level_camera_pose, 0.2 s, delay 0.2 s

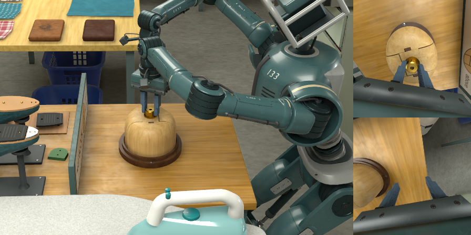R -69 906 1795, -1 100 0, -8 0 100, 69. L -55 900 1570, 0 100 1, -91 0 40, 30. Base. Camera 1039, 1 51 86, 100 -3 0
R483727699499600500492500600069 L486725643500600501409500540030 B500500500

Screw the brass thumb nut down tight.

L486725642499600500476499597001
